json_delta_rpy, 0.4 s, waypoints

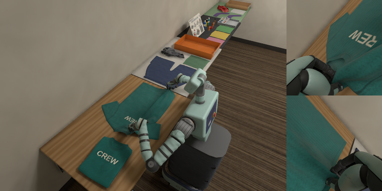R 445 -317 77, 0 0 -100, 100 -1 0, 0, tips 15 38 102, 19 49 105, 6 47 105. L 451 307 77, 0 0 -100, -100 1 0, 0, tips 15 -36 102, 18 -49 105, 5 -47 104. Base. Camera -112 1005 1302, 40 -61 -68, -84 -55 0

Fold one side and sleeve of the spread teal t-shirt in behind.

{"right": {"position": {"x": -16.7, "y": -0.3, "z": 46.0}, "rotation": {"roll": -0.1, "pitch": 0.1, "yaw": 0.6}, "thumb": {"thumb_x": 3.2, "thumb_y": 29.5, "thumb_z": -19.5}, "index": {"index_x": -2.8, "index_y": -25.6, "index_z": -14.1}, "middle": {"middle_x": -2.0, "middle_y": -11.6, "middle_z": -6.5}}, "left": {"position": {"x": -16.2, "y": 0.2, "z": 46.1}, "rotation": {"roll": -0.1, "pitch": 0.0, "yaw": 0.5}, "thumb": {"thumb_x": 3.3, "thumb_y": -31.0, "thumb_z": -20.5}, "index": {"index_x": -2.1, "index_y": 24.5, "index_z": -13.7}, "middle": {"middle_x": -0.6, "middle_y": 11.3, "middle_z": -6.2}}}
